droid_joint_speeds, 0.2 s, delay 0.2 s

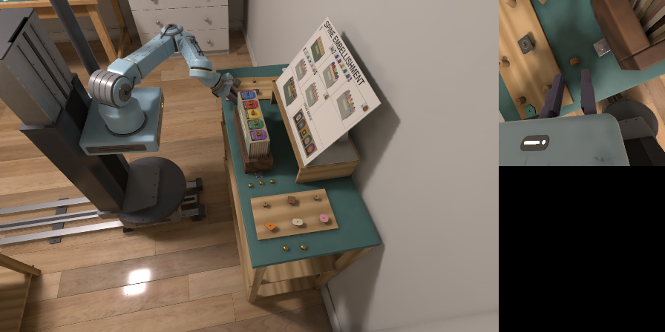R joints -66 95 -99 140 -26 -99 -27, 512 43 849, 65 -7 -76, -24 -97 -11, 26. Torso joints 456. Base. Camera 459 -832 1670, 8 55 -83, 99 -9 4

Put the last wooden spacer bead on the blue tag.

[0.04, 0.01, -0.01, -0.01, 0.04, -0.11, -0.20, 0.63, 0.000, 0.000, 0.000, 0.00]
